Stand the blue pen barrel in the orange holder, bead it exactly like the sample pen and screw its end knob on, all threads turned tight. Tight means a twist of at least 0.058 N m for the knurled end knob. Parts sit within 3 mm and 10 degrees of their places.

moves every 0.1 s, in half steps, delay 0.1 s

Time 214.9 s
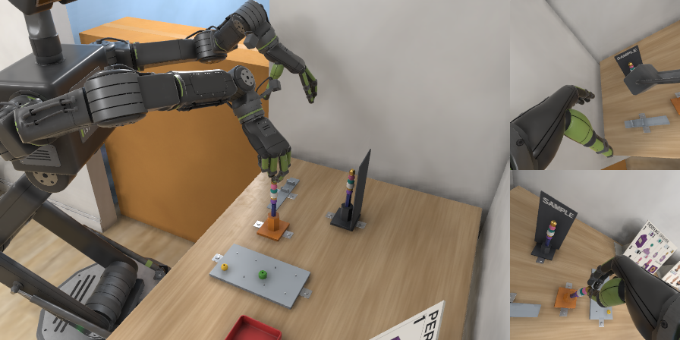C533 R512638456500600500576500435003t515538624i524556626m506556625r490540566l479539560e442573421 L522613511500600500401500512096t515512623i521394624m504394625r487393622l472396602e465601575

R497498501500394500500e460520417
R498500499500398500500
R498502499502408501500
R498502499503416499500
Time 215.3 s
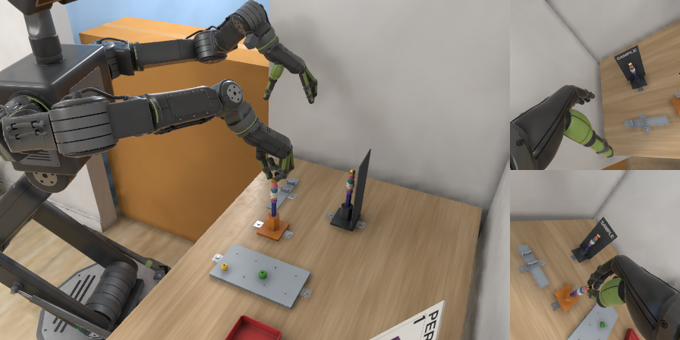C533 R512638456500600499600500508003t515538624i524556626m506556625r490540566l479539560e434577403 L522613511500600500401500512096t515512623i521394624m504394625r487393622l472396602e465601574

R498502499503430499500
R498506499500458500500
R497508501500494500500
R499506502500538500500
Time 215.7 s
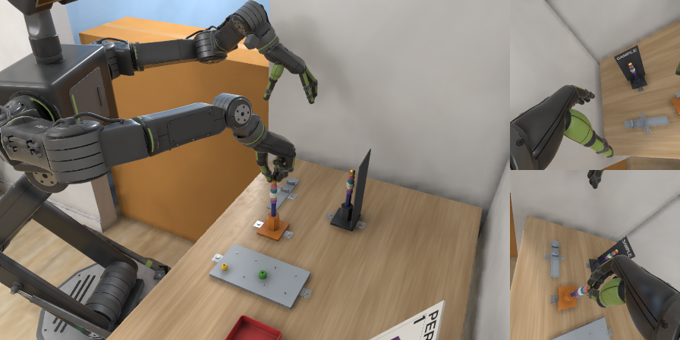C533 R512639456501600500588499547003t515538624i524556626m506556625r490540566l479539560e432585397 L522613511500600500401500512096t515512623i521394624m504394625r487393622l472396602e465601574

R497504501500568500500
R499504502500586500500
R500504500502596501500t501500500
R500504500500604500500
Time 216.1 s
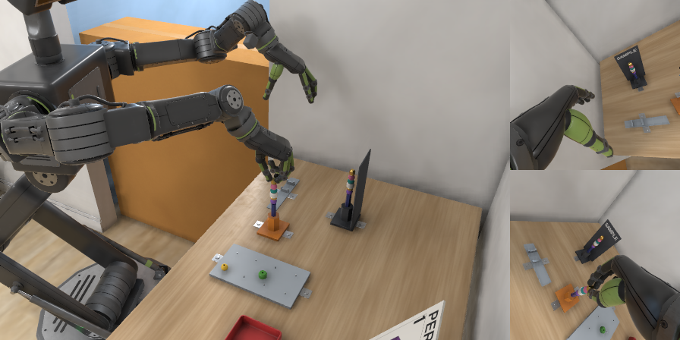C533 R512639456501600501600499498003t514538624i524556625m506556625r490540566l479539560e433579401 L522613511500600500401500512096t515512623i521394624m504394625r487393622l472396602e465601574

R500504500500612500500
R499502502498616499500m500499500
R498504503497616501500
R498504503497616501500
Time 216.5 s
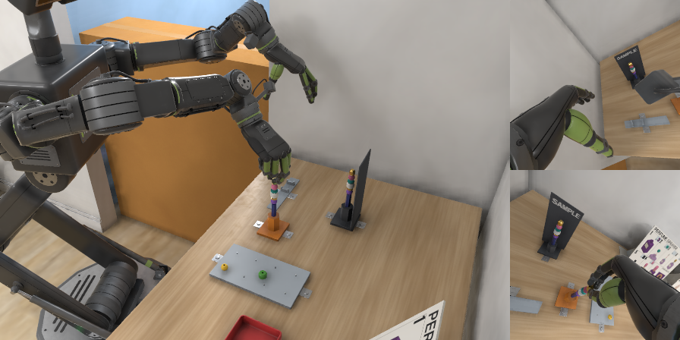C533 R512639456501600501568500427003t514538624i524556625m506556625r490540566l479539560e441575417 L522613511500600500401500512096t515512623i521394624m504394625r487393622l472396602e465601574

R496504502498618499500
R493504503498610499500i500499500
R495504504500590500500t502500501
R496504502500576500500
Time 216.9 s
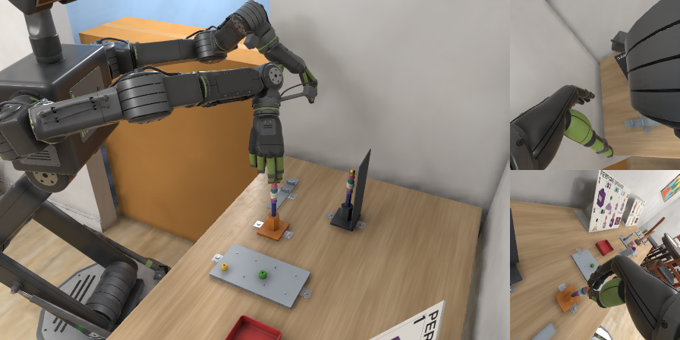C533 R512639457501600500494500400003t514537624i524556625m506556625r490540566l479539560e449581438 L522613511500600500401500512096t515512623i521394624m504394625r487393622l472396602e465601574

R494504498500566500500
R494500498497546501500t502501500e503526570
R496494499498520499500
R497492501498482499500t501503499
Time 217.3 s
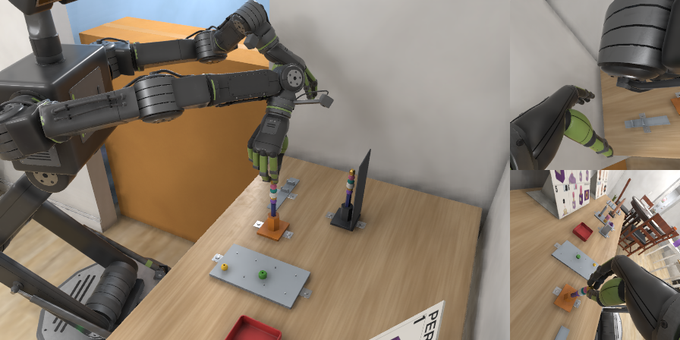C533 R512639457500600499456499410004t515536625i524556626m506556625r490540566l479539560e452588453 L522613511500600500401500512096t515512623i521394624m504394625r487393622l472396602e465601574

R495496497500454500500e495470443
R495494497500440500500t500502499i500500499
R498494496500426500500
R499496497499406502500t499501499e477464416
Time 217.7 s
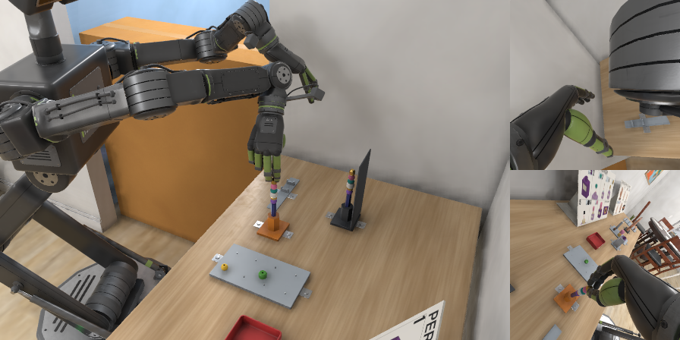C533 R512638457500600499490499401002t516539624i524555625m506556625r490540566l479539560e450582444 L522613511500600500401500512096t515512623i521394624m504394625r487393622l472396602e465601574

R497496498501392503500t499499500i500501501
R497496498502388501500
R498496496500388500500
R497498498500388500500
